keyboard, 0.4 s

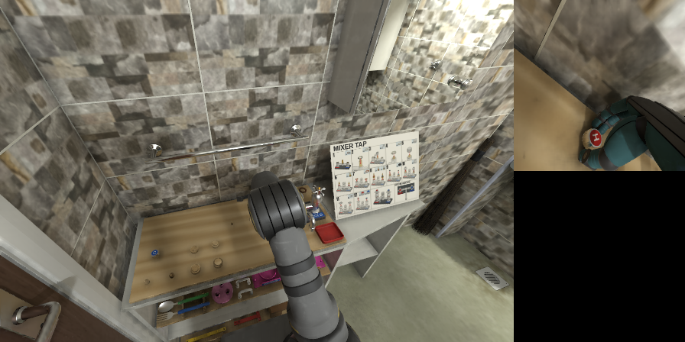R -5 643 588, 0 100 0, -9 0 100, 33, tips 13 17 105, 20 62 106, 5 62 105. Camera 668, 0 63 78, 100 0 0

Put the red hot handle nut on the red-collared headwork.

> a1 x10 thumb 0 5 0 index 0 -6 0 middle 0 -5 0
